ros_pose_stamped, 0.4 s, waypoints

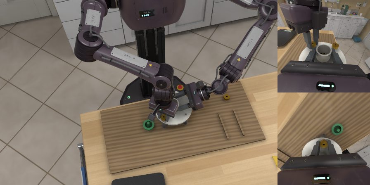R 515 -45 102, 0 0 -100, -59 -81 0, 25. L 468 6 113, 0 -94 -34, -100 0 0, 49. Base. Camera 1159 -160 1366, -53 2 -85, 17 98 -8
right_pose: {position: {x: 0.5150, y: -0.0453, z: 0.1021}, orientation: {x: 0.951, y: -0.311, z: 0.001, w: 0.000}}
right_gripper: {position: 0.0251}
left_pose: {position: {x: 0.4682, y: 0.0056, z: 0.1131}, orientation: {x: 0.578, y: -0.579, z: 0.406, w: 0.407}}
left_gripper: {position: 0.0495}
base: {forward: 0.0000, left: 0.0000, turn_left: 0.000}

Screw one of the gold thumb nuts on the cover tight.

right_pose: {position: {x: 0.5151, y: -0.0450, z: 0.1013}, orientation: {x: 0.719, y: -0.695, z: -0.001, w: 0.000}}
right_gripper: {position: 0.0001}
left_pose: {position: {x: 0.4685, y: 0.0062, z: 0.1133}, orientation: {x: 0.579, y: -0.577, z: 0.407, w: 0.407}}
left_gripper: {position: 0.0395}
base: {forward: 0.0001, left: -0.0001, turn_left: 0.000}
